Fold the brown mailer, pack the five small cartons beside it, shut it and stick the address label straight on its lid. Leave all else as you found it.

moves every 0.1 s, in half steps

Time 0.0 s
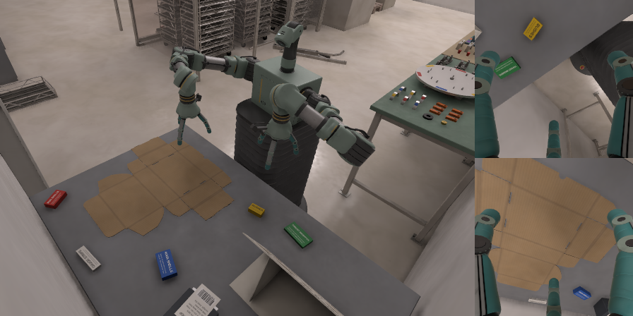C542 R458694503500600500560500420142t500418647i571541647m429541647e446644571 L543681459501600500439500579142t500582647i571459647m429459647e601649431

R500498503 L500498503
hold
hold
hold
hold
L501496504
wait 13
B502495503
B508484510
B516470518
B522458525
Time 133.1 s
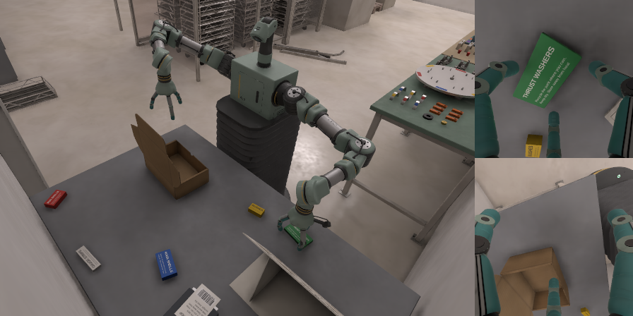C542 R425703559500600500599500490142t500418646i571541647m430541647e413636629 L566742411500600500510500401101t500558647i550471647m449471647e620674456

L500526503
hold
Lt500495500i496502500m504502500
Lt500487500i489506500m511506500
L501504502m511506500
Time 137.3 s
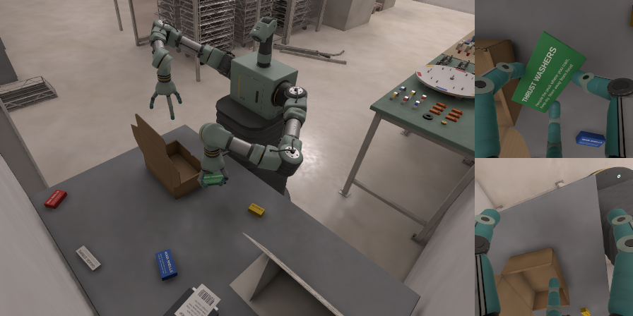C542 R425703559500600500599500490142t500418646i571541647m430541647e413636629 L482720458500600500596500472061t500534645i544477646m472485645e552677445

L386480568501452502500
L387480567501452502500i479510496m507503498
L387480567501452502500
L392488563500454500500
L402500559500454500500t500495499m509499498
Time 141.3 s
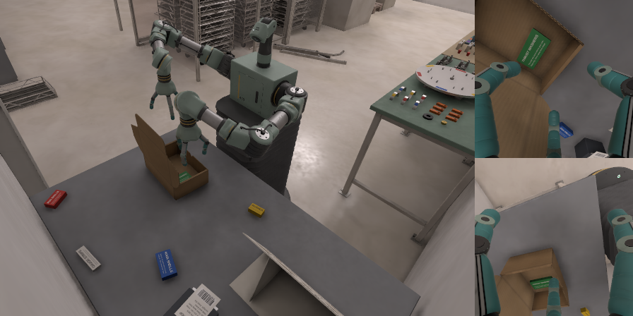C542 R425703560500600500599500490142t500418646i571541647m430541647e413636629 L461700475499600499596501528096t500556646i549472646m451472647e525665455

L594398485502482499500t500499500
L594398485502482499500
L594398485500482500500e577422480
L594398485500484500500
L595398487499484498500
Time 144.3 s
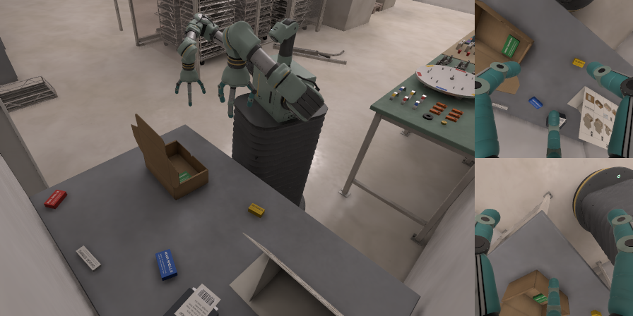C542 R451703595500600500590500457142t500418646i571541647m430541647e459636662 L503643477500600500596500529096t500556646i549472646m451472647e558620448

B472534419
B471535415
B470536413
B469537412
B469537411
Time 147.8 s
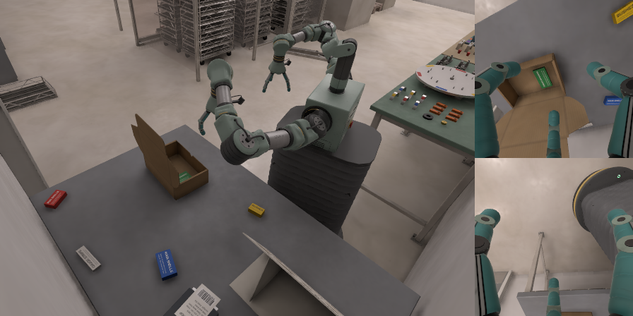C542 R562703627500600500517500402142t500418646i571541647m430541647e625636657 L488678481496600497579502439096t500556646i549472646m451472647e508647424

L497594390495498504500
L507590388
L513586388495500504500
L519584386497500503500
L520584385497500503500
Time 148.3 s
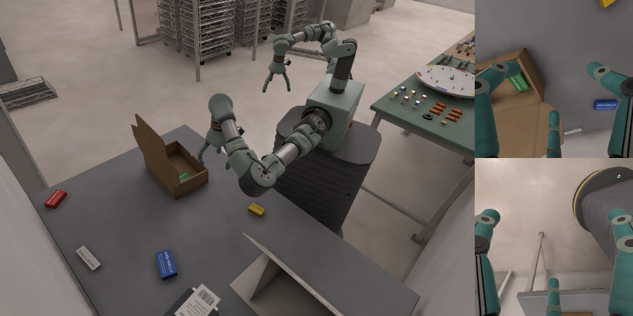C542 R562703627500600500517500402142t500418646i571541647m430541647e625636657 L489696458494600495580502440096t500556646i549472646m451472647e522663406

L518582384497500503500
L508578381497500503500
L497570379495498504500e598534450
L478558376e584512462
L462546373495498504500e563500474
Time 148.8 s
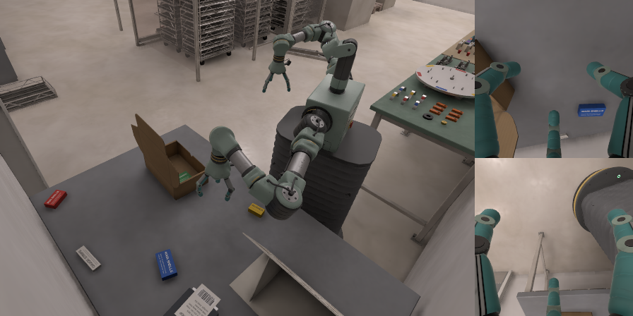C542 R562703627500600500517500402142t500418646i571541647m430541647e625636657 L488712434492599494580503440096t500556646i549472646m451472647e543674395

L446532375e534500487
L434524377496500506500
L426520378
L424518379496500506500
L423516382
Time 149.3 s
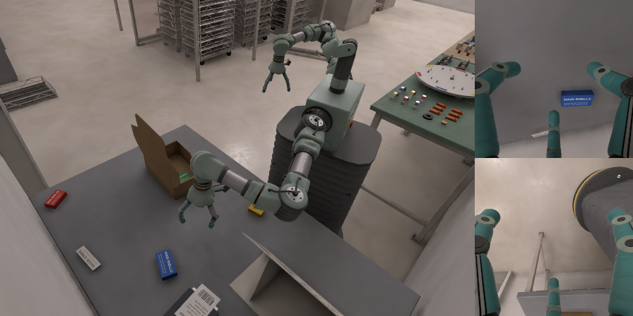C542 R562703627500600500517500402142t500418646i571541647m430541647e625636657 L474718408490599492580504440096t500556646i549472646m451472647e547674393

L423516382495500504500
L423516382495500504500
L424518384
L432532395496498506500
L443544413
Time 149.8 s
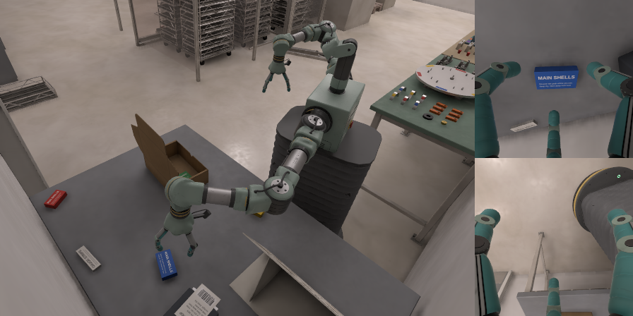C542 R562703627500600500517500402142t500418646i571541647m430541647e625636657 L459723385488599490580504440096t500556646i549472646m451472647e537671397

L463538443
L480520471
hold
hold
hold
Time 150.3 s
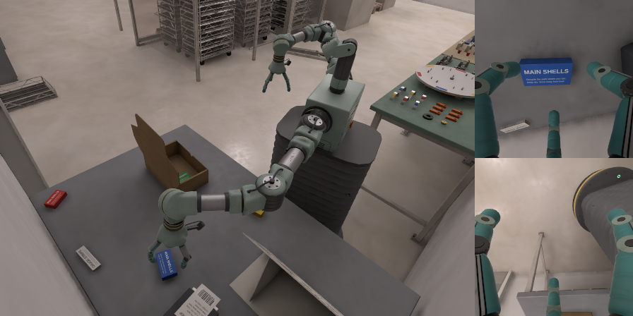C542 R562703627500600500517500402142t500418646i571541647m430541647e625636657 L455727379487599489580504441096t500556646i549472646m451472647e532670400

hold
hold
hold
L500496504
hold
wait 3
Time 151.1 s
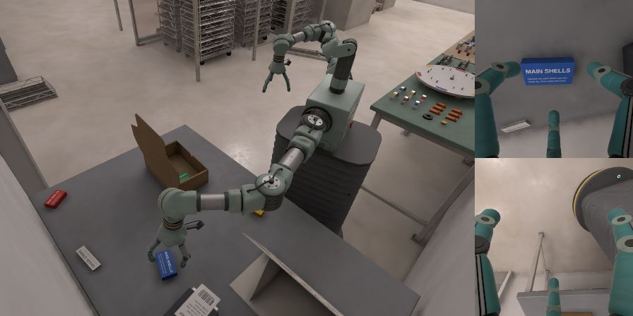C542 R562703627500600500517500402142t500418646i571541647m430541647e625636657 L454727379487599489580504441096t500556646i549472646m451472647e532670400

L495518504
L490542506
L488562509
L491566505501498502500
L497558503
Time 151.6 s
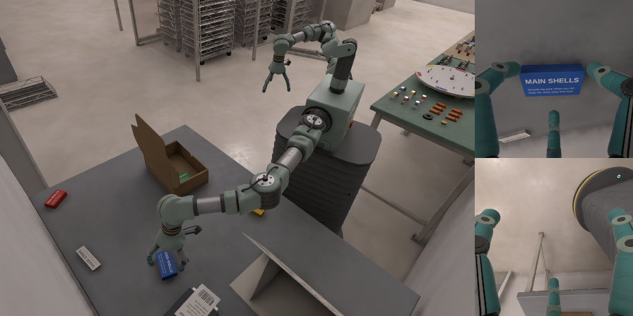C542 R562703627500600500517500402142t500418646i571541647m430541647e625636657 L452737380487599489581504441096t500556646i549472646m451472647e529671401

L501544502
L504526500
L504510500
hold
Lt500497500i496503500m504502500
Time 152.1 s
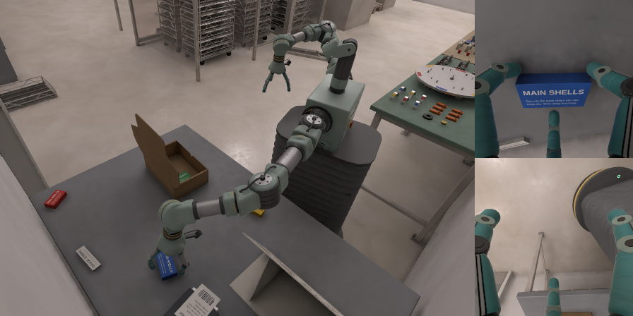C542 R562703627500600500517500402142t500418646i571541647m430541647e625636657 L452742381486599490581505441095t500556646i548472646m452472647e528671402

Lt500489500i489507500m510506500
Lm510506500
Lt500488500i489506501m510506500
Lt500489500i490506500m511506500
Lt500489500i490506500m500499500
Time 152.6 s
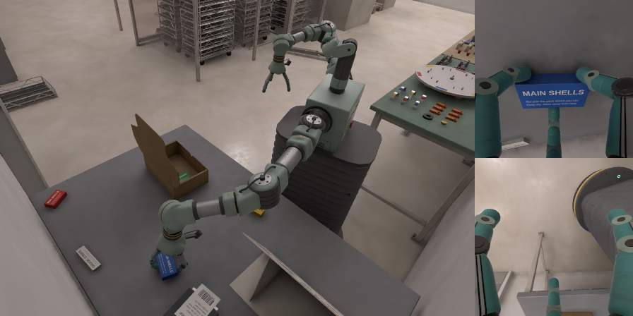C542 R562703627500600500517500402142t500418646i571541647m430541647e625636657 L452742381486599490581505441068t500541647i536480647m461478647e528671402

Lt500499499i497502499m504502499
Lt500497498i494503498m510506497
Lt500494498i490504497m518511496
hold
Lt500490498i487503497m518511496
Lm518511496
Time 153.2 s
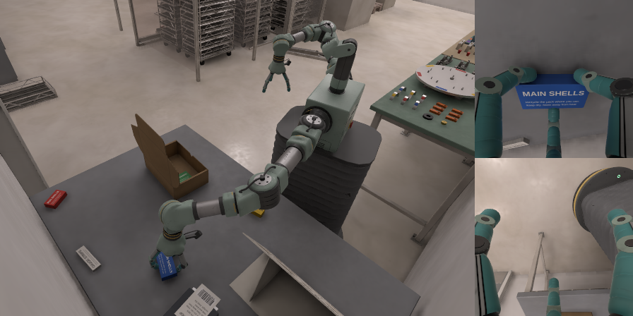C542 R562703627500600500517500402142t500418646i571541647m430541647e625636657 L452742380486599489581505441062t500538646i532485645m462478646e528671402

Li488501498
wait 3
L503480501i489499498m518512496
L503462503500502500500
L508432516500506500500
L517414534500510500500
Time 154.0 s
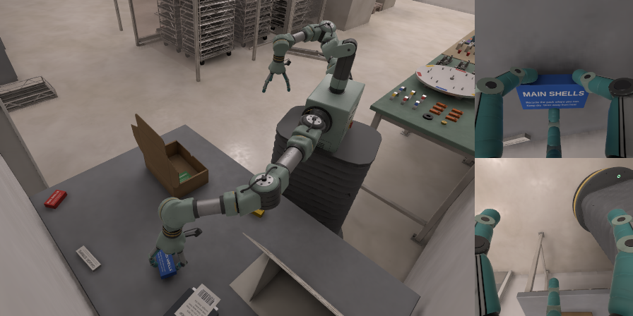C542 R562703627500600500517500402142t500418646i571541647m430541647e625636657 L453738381486599490580505441061t500536645i531485646m461478647e529671401

L529420566500520500500i489498498
L544440592500530500500
L552462613500538500500
L557472622500542500500i490504497m519510496e543506479
L559474625500542500500e537508484
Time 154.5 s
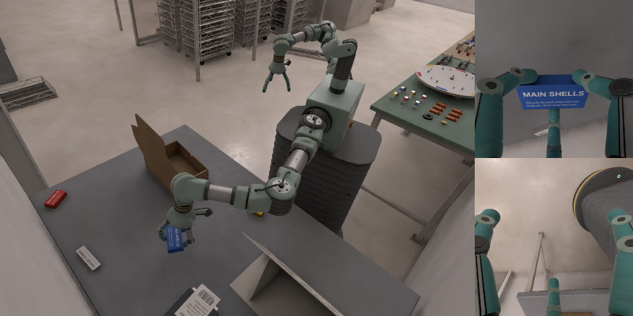C542 R562703627500600500517500402142t500418646i571541647m430541647e625636657 L460727399484598492567505426061t500536645i530485646m461478647e540671396

L557476628500542500500e525506488
L559476625500542500500e517504494
L557476626502542499500i490499498m518512496
L559476625502542499500
L557476626502542499500
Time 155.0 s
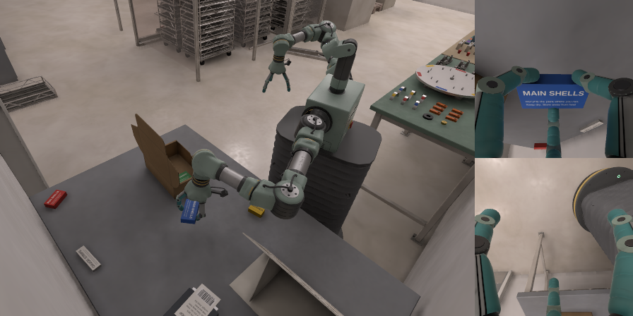C542 R562703627500600500517500402142t500418646i571541647m430541647e625636657 L471722424482598497542505410059t500535645i530488645m462477647e544672394

L559478625501542497500
L554476625501542497500i489498498m517513496
L541476624501544497500
L518474621502546499500
L477476607500546500500
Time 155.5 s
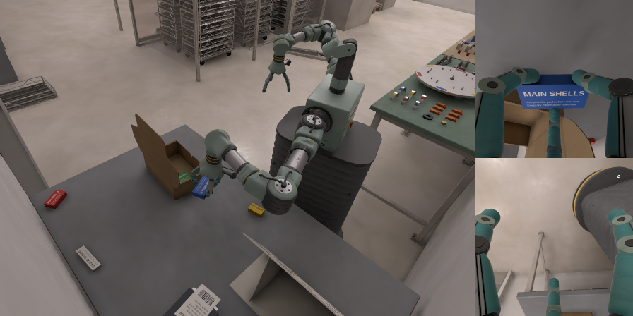C542 R562703627500600500517500402142t500418646i571541647m430541647e625636657 L480718450483599502513504401059t500535645i529487645m460478647e537670397

L439476594500546500500
L406478579500544500500
L390480570503542501500
L386484565503542501500e410482577
L391496561503542501500i490497498e417478579
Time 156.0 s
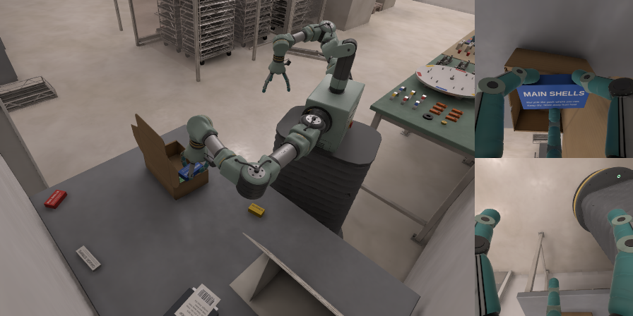C542 R562703627500600500517500402142t500418646i571541647m430541647e625636657 L463715466485599508482505402059t500535645i529487645m460478647e518667410

L410528549501534502500e431490567
L433566536499522503500
L463602521499512503500i491502498m520510496
L486618508
L500604500
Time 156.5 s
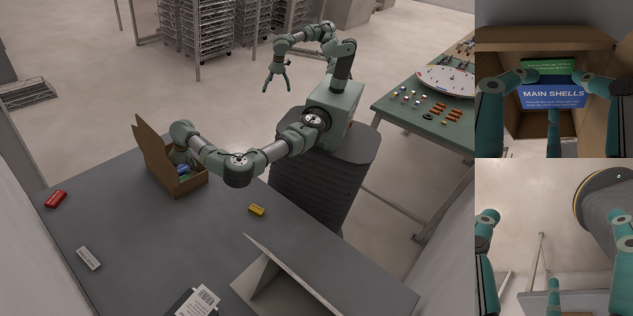C542 R562703627500600500517500402142t500418646i571541647m430541647e625636657 L449725474487599510466505406059t500535645i529487645m461478647e508668419

L504576499t500495499i493500498m514508497
L504542500t500498499i497500499m504503499
Lt500501500i500499500m499500500
Lt500502500i501498500m498500500
Lt500504500i503497500m497499500
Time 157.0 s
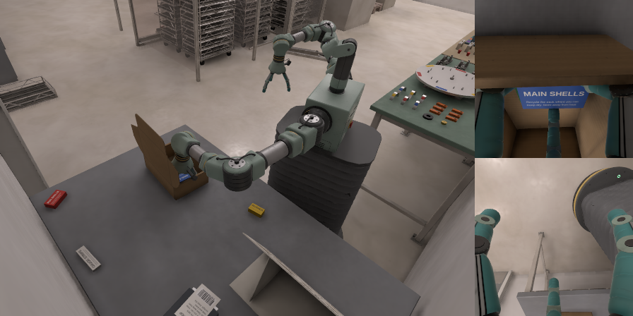C542 R562703627500600500517500402142t500418646i571541647m430541647e625636657 L449738474486599510466505406061t500536645i530488645m459476647e508672419

Lt500505500i504497500m497498500
Lt500513501i515488501m490494500
Lt500512501m493496500
Lt500512501i509491501m498499499
Lt500508500m503502499
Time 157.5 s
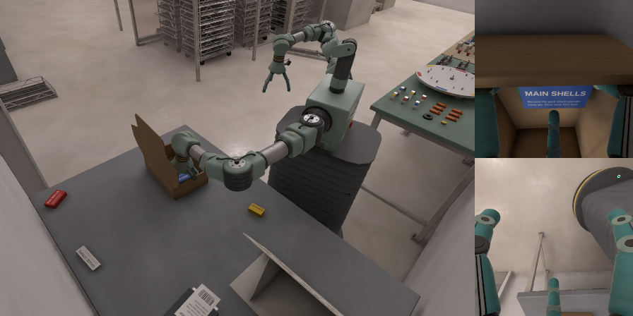C542 R562703627500600500517500402142t500418646i571541647m430541647e625636657 L449738474486598510466505406089t500551646i544476646m451472647e508672419

hold
Lm502501500
Lt500501500
L502496499
Lt500499500
hold
Lt500498500
hold
Lt500498501
L504496499
Lt500499500
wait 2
L502498499
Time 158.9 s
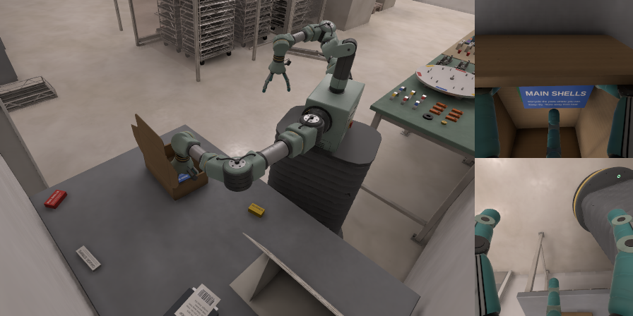C542 R562703627500600500517500402142t500418646i571541647m430541647e625636657 L449738474486599510466505406087t500552647i545475647m455474647e508672419

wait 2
Rt500509500i493496500m507496500 L502482499
Rt500513500i490494500m510494500 L502460499
Rt500512500i491495499m509495499 L502422499
Rt500508500i491495499m508495499 L505392502
Rt500506500i491495500m509495500 L518376513500504500500
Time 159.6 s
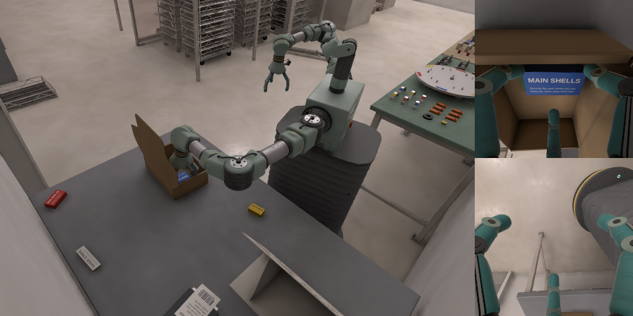C542 R562703627500600500517500402122t500432647i560535647m440535647e625636657 L449732473486598510466505406087t500552647i545475647m455474647e509669419

Rt500504500i490494500m510494500 L535380530500508500500
Rt500505500i490494500m510494500 L562414551500518500500
Rt500506500i490494500m510494500 L584454573500526500500
Rt500508500i490494500m510494500 L601486586500532500500e492488512
Rt500508500i490494500m510494500 L605502590499534498500
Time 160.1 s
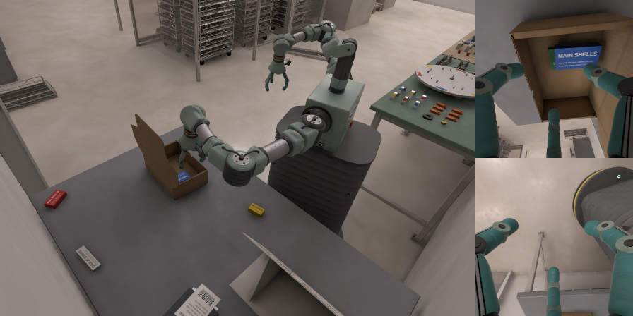C542 R562703627500600500517500402091t500442647i544526647m456525647e625636657 L461714484487598512455505411087t500552647i545475647m455474647e508665419

Rt500508500i495497500m505498500 L608508592499534498500
Rt500508500i496497500m504498500 L608510592501534497500
Rt500508500i497498500m503498500 L608510592502534499500
Rt500500499i498499500m502499500 L608508592502532499500
Rt500508499i487493497m513492497 L608508592500532500500
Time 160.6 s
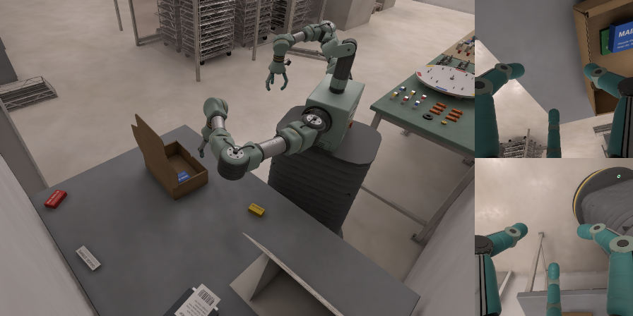C542 R562703627500600500517500402072t500453647i537521647m463521647e625636657 L482716503490598514435505424087t500552647i545475647m455474647e503664426

Rt500504500i499499500m501499500 L602508587500532500500
Rt500505500 L575506561
Rt500502500i505503501m495503501 L543502533
L517500511501504497500
L504498500
